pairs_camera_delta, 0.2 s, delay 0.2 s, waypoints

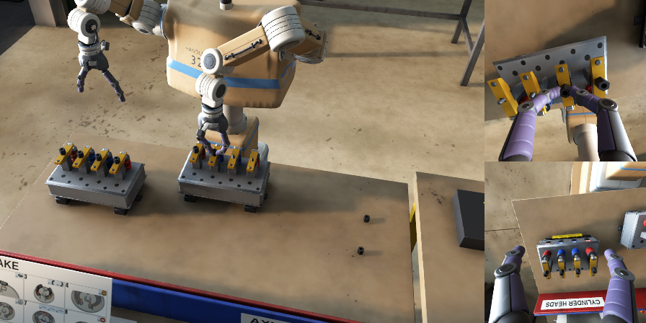R -440 -214 1461, -1 73 68, 94 23 -24, 126, tips 0 -74 146, 0 74 147. L -87 -34 1448, -1 73 68, -93 -26 27, 8, tips 0 12 144, 0 -12 145. Base. Camera 1142, 1 -73 -68

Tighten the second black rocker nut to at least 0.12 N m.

R: position x=+0 y=+0 z=+0 rotation rx=+0.0 ry=-0.1 rz=+0.0 thumb thumb_x=+0 thumb_y=+0 thumb_z=+0 index index_x=+0 index_y=+0 index_z=+0 | L: position x=+0 y=-1 z=-2 rotation rx=-0.2 ry=-7.7 rz=-7.7 grip=+7 thumb thumb_x=+0 thumb_y=+4 thumb_z=+1 index index_x=+0 index_y=-4 index_z=+0 | base forward=+0 left=+0 turn_left=+0.0
